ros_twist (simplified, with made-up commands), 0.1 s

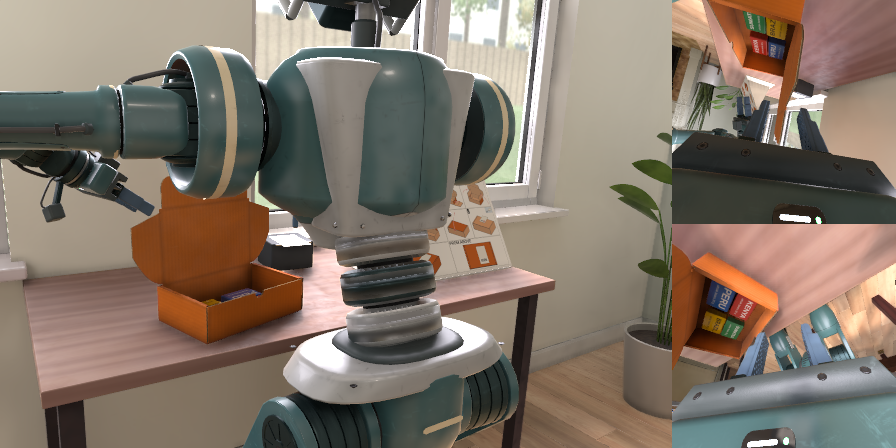R 369 -112 183, -31 14 -94, -41 -91 -1, 47. L 402 225 232, 25 -78 -57, 95 30 0, 40. Base. Camera -586 423 410, 83 -52 -20, -53 -85 4

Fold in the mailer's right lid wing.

right_twist: {linear: {x: 0.130, y: -0.113, z: 0.123}, angular: {x: 0.31, y: 0.55, z: -0.78}}
right_gripper: {position: 0.047}
left_twist: {linear: {x: 0.000, y: 0.000, z: 0.000}, angular: {x: 0.00, y: 0.00, z: 0.00}}
left_gripper: {position: 0.040}
cmd_vel: {linear: {x: 0.000, y: 0.000}, angular: {z: 0.00}}
